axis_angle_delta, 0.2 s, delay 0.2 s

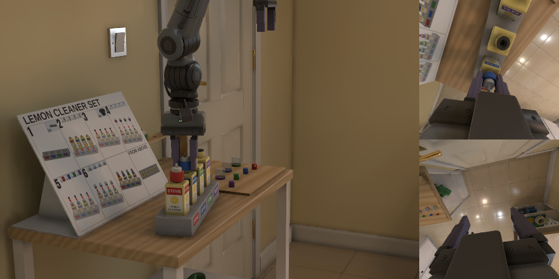R 348 -394 410, 0 0 -100, 0 -100 0, 94. L 201 542 135, 0 0 -100, -94 -35 0, 30. Base. Camera -477 1834 505, 42 -88 -21, -90 -43 -1

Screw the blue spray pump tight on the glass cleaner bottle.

left position: 0.0 0.0 0.0; rotation: 0.00 0.00 -1.00 50.2; gripper: 1.3
base: 0.0 0.0 0.0
